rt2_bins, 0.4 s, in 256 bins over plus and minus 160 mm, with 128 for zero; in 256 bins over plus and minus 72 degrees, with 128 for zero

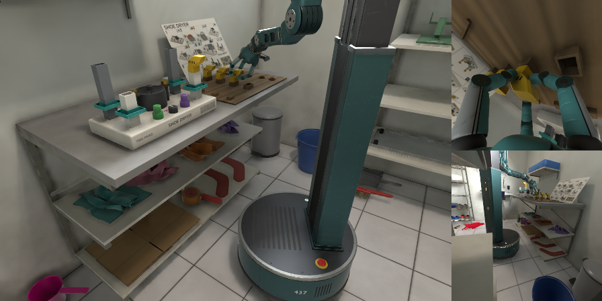R 290 -327 862, 51 -23 -83, 7 97 -23, 30, tips 0 -28 153, 12 7 148, -25 14 153. Base. Camera 208 946 1199, 10 -86 -50, -99 -10 -2

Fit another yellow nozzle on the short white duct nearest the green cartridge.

0 128 128 155 128 128 128 229 128 128 128 128 128 128 128 128 128 128 128 128
